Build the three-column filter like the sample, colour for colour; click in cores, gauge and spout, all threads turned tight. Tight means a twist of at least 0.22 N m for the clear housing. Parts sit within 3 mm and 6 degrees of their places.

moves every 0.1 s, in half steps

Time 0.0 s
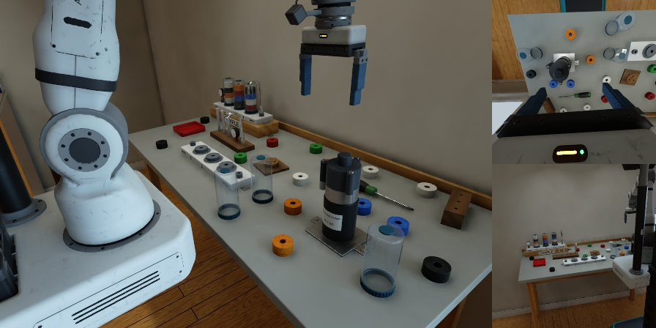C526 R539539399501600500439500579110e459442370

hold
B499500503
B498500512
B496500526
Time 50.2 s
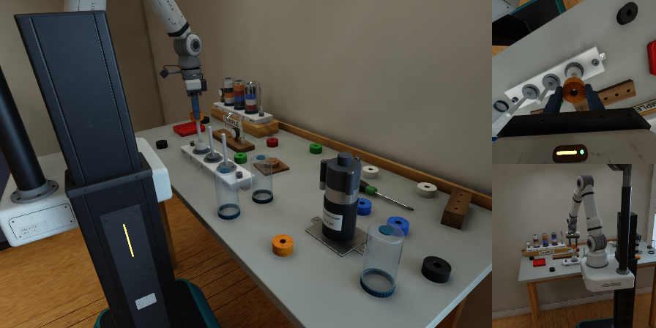C526 R452578507500600500477500597043e417445464

R503546501
R502564499
R501578502
R501570502
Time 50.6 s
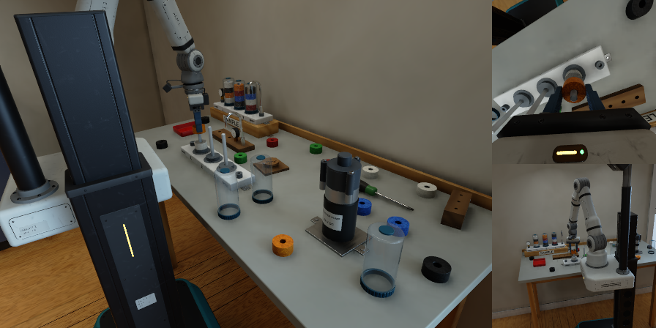C526 R452591507500600499477500597043e425450474

R500550500
R503524501
R501508502
hold
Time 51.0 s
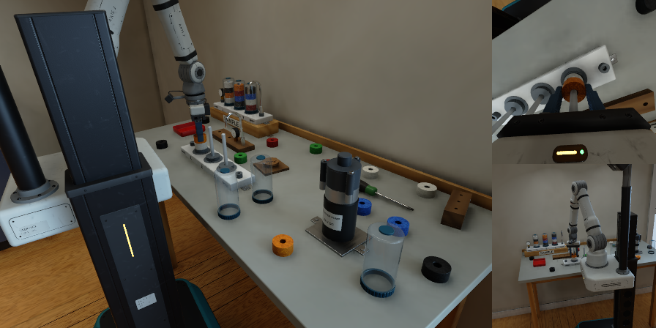C526 R452598507500600500477500597043e429454479

hold
R501500502500502500510
R500500500500502500509
R502500499500500500500
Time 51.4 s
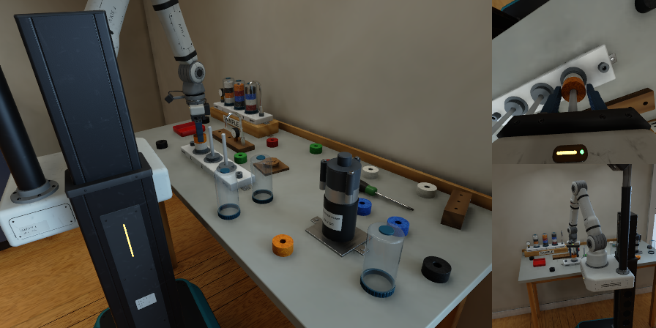C526 R452598508500600500478500598053e429454479

hold
R500480500
R498448501
R497418503500500500517
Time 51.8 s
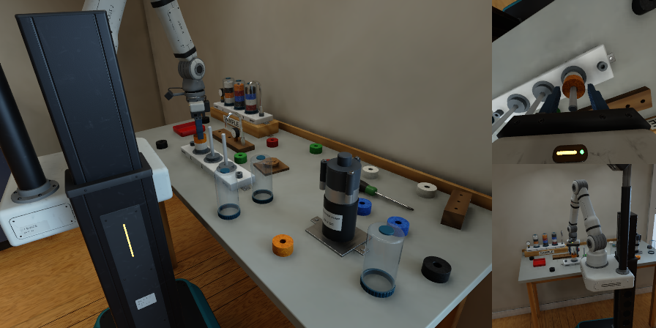C526 R452591507500600500478500597052e423449472

R495400504
R479414521
R450450545
R426494558
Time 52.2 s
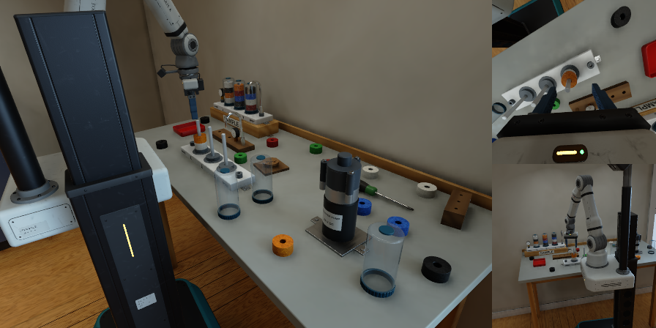C526 R447576512500600500478500597069e415444465

R418528555500498500500
R418552546
R422564545
R422568547
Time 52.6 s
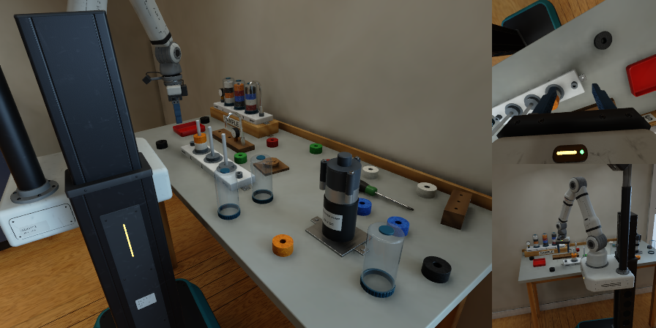C526 R430585523500600500477500597069e412448477

R425568548
R426568549
R426568549
R436562543
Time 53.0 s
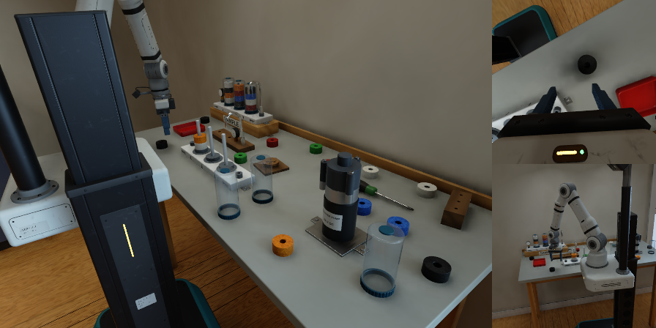C526 R414599533500600500477500597069e407456494

R451548533
R468530521
R483516510
R494508505
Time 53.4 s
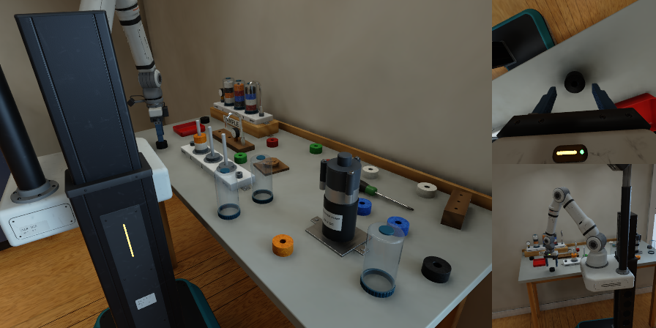C526 R406606538500600500477500597069e403462502

hold
hold
hold
hold
hold
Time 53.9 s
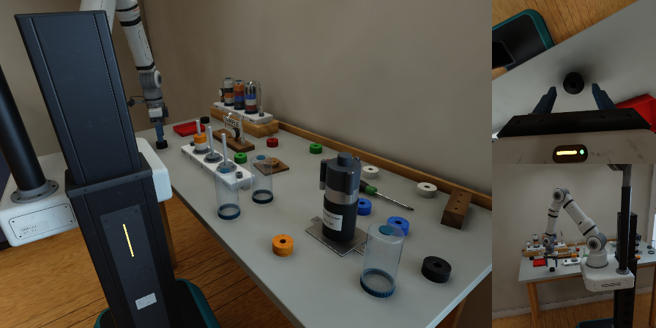C526 R406607539500600500477500597069e403462502

R497514499
R497528499
R497534499
R497530499500498500500
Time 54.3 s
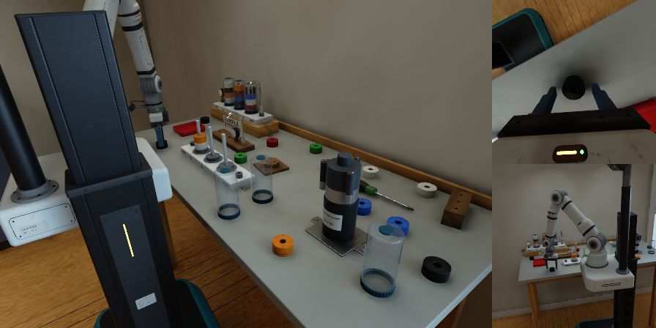C526 R406612539500600500477500597069e403465506

R499518498
hold
hold
R500500500500500500470
R500500500
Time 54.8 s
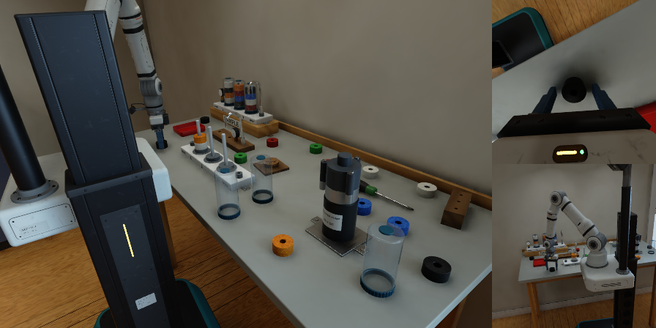C526 R406614538500600500476500597069e403467508

hold
hold
hold
hold
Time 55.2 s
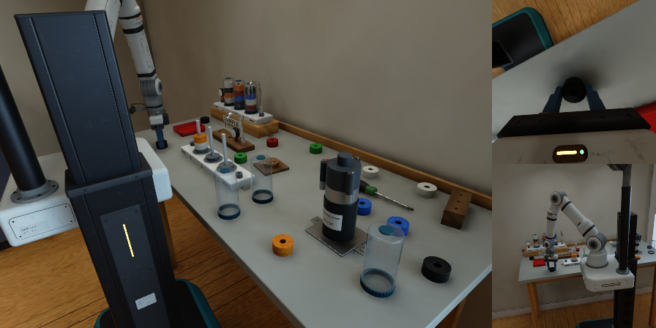C526 R406614538500600500476500597044e403467508

hold
hold
R520476486
R540452473
R557436461500502500500
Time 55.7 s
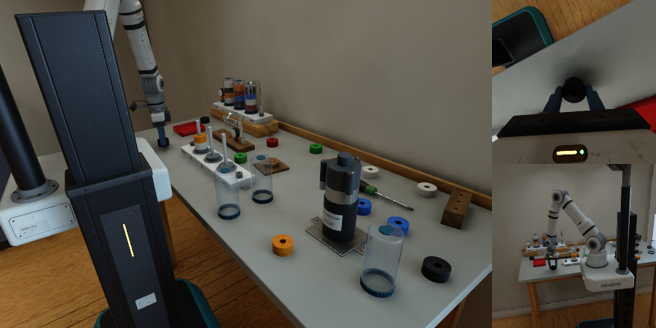C526 R410609536500600500476500597044e406463503

R563430456
R565428455
R566426457
R567426458
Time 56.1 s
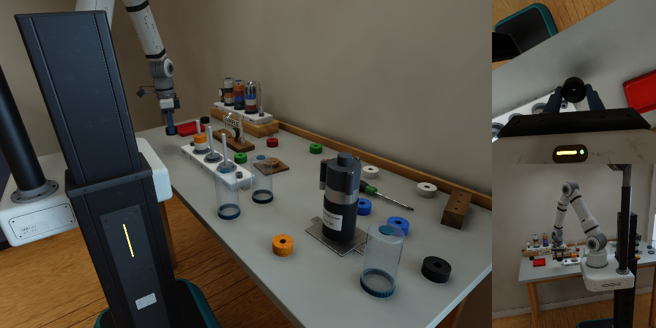C526 R423594526500600500477500597044e411452486

R568426462
R568428462500502500500
R571430463
R575442457
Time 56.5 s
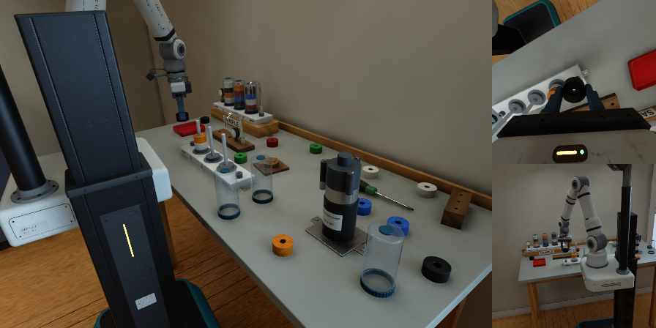C526 R438578518499600501478499597044e413445469

R573460449
R558486454
R539506465
R519514480
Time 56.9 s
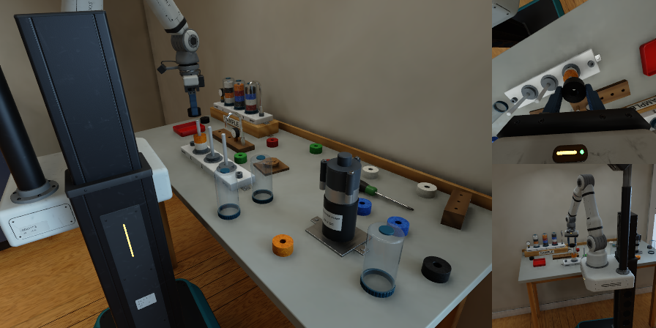C526 R451574508500600501478499597044e415443462

R508508490
R505502496
R502500499
hold
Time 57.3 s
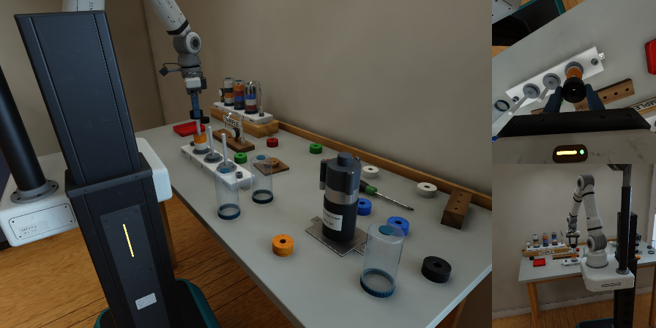C526 R452575507500600500478500597044e416444462

hold
hold
R500510500500502500500
R502520499
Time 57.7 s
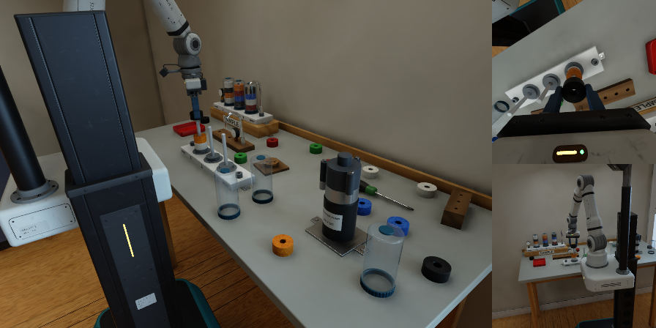C526 R452577507500600500478500598044e416444463

R503526501
R501530502
R500544500
R500556500
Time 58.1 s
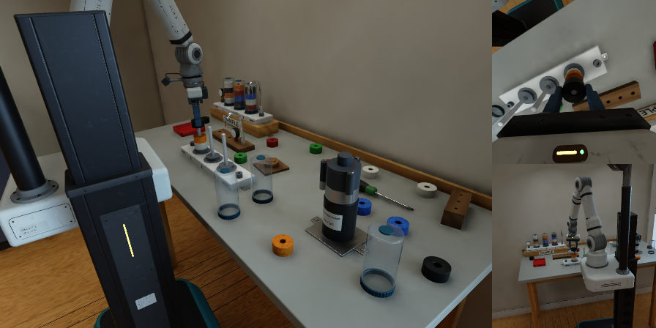C526 R452586507500600500478500598044e422448470

R502552499
R500538500
R500518500
R500506500
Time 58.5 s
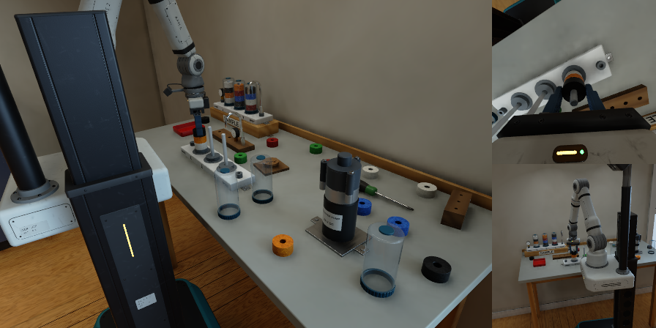C526 R452592507500600500478500598044e426450474

hold
hold
R500500500500500500510
R500500500500500500508
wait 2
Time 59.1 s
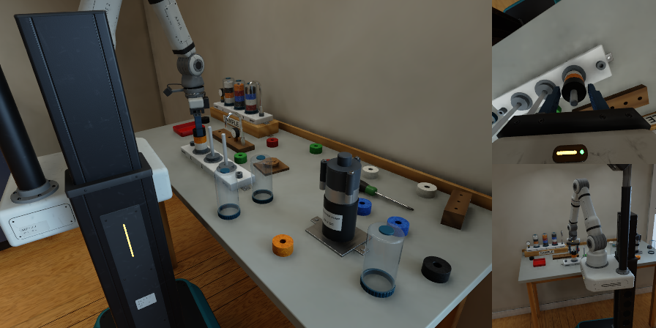C526 R452592507500600500478500598052e426450474

R500480500
R499446503
R498424521500500500518
R496424548
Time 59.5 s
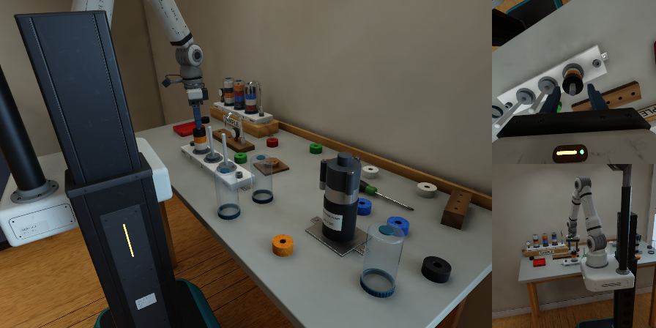C526 R452582509500600500478500598052e420446468

R494448578
R489480600500498500500
R488508609
R490524612
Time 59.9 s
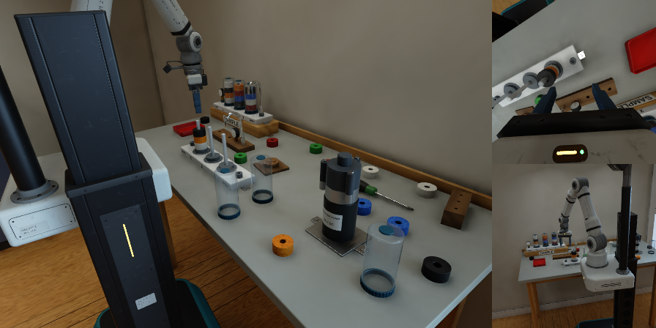C526 R450576528500600500478500597070e418448475

R489532611500500500500
R488534609
R488534609
R488532609
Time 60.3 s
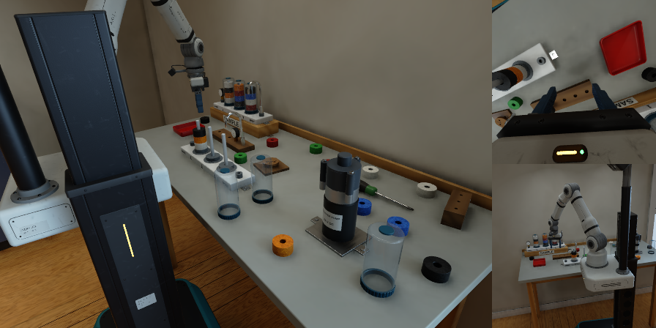C526 R448583551500600499478501597070e421458492

R488532609
R488534609
R490534608
R490534608
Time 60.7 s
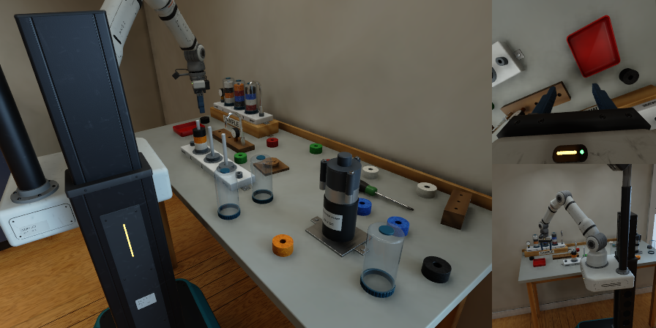C526 R445590575500600499478501597070e421471508

R488532609
R488532609502498499500
R490536608
R491540605
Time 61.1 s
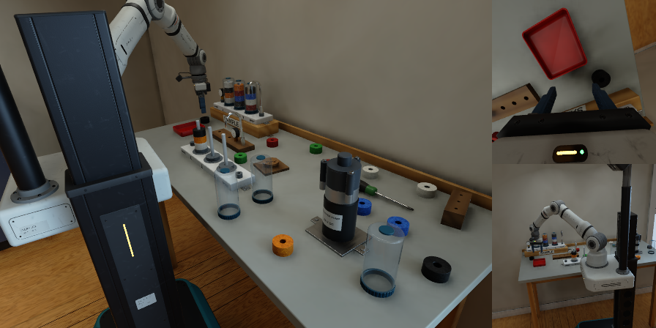C526 R443597598500600499477501597070e421489522

R491544590
R493542562
R498532534
R499518518
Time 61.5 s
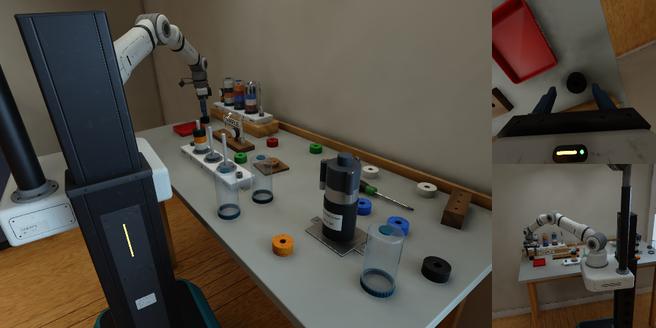C526 R441605612500600499477501597070e420507531

R499508507
hold
hold
hold
hold
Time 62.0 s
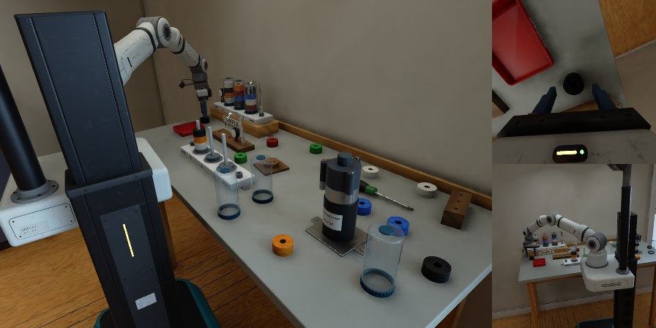C526 R441607613500600500477500597070e420509531

hold
R500520500
R500538500500500500470
R500532500
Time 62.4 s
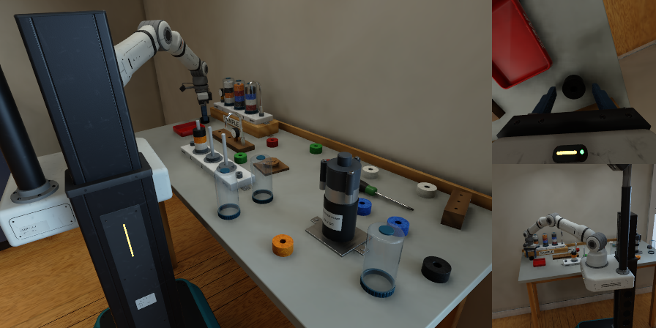C526 R441612613500600500477500597070e420511532

hold
hold
hold
hold
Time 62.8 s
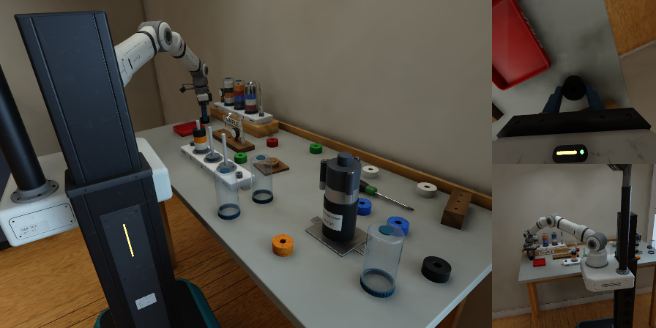C526 R441612613500600500477500597045e420512532

hold
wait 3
R503468488
R506436475
R509416456
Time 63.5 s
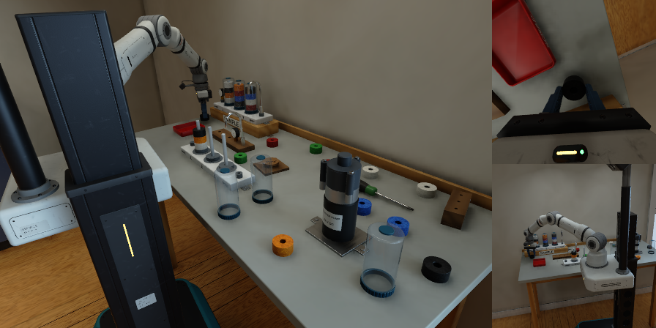C526 R442605611501600500477500597044e420505530

R511422438
R516438420
R518456406
R520468399
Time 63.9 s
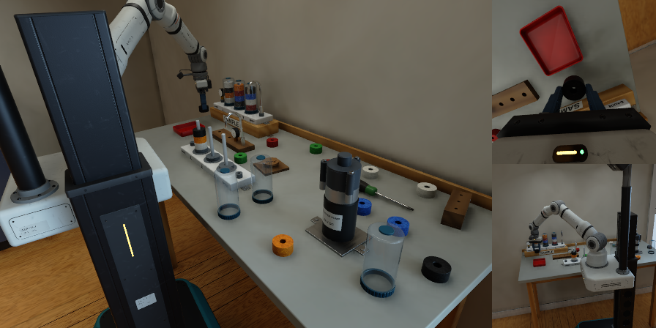C526 R445592595501600501477499597044e421484519

R519472397498500501500
R519472397
R519470397
R519470397
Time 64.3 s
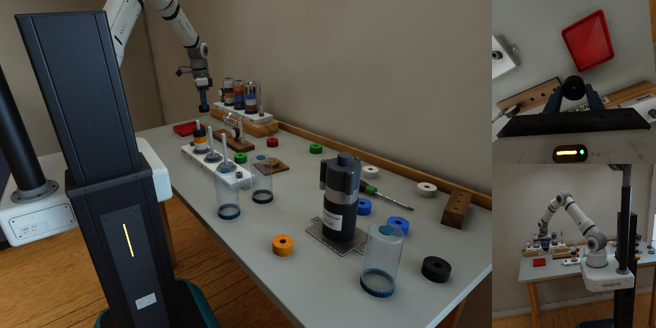C526 R449586573500600500477500597044e423469505

R521470398
R521470398498502501500
R520472399
R520472399
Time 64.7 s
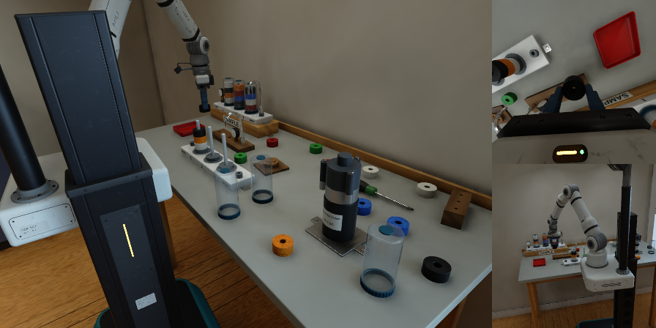C526 R453580551500600500478500597044e423458490

R520470399
R520470399
R519472397
R520474396
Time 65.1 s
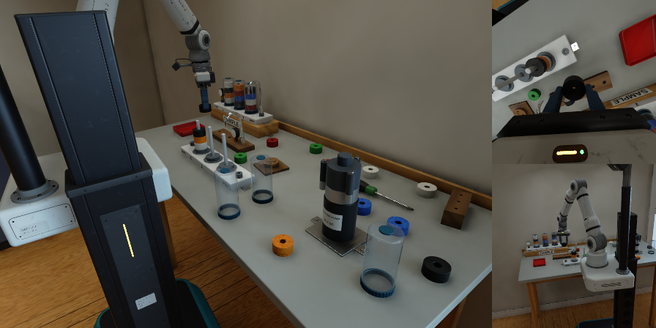C526 R457574529500600500478500597044e421449475

R521476398
R521484398
R520492396
R525498396500502500500
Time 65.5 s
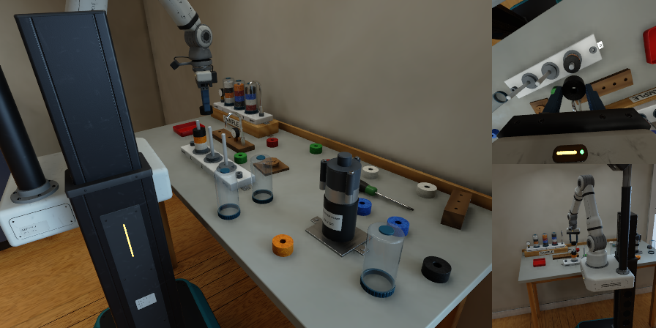C526 R461571507500600500478500597044e418444461

R525502401
R517510422
R507514448
R503514472
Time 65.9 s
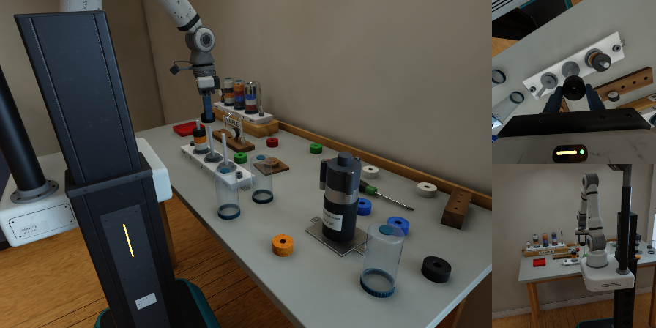C526 R465573490500600501478499598044e417442454

R502508486
hold
hold
R500500500
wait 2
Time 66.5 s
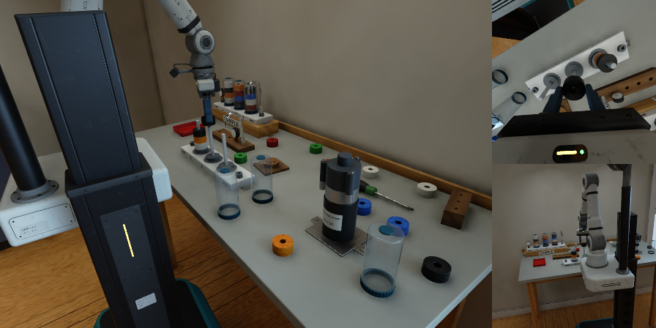C526 R465574488500600500478500598044e418443454

hold
R501508502
R502518499
R502528499
R502536499
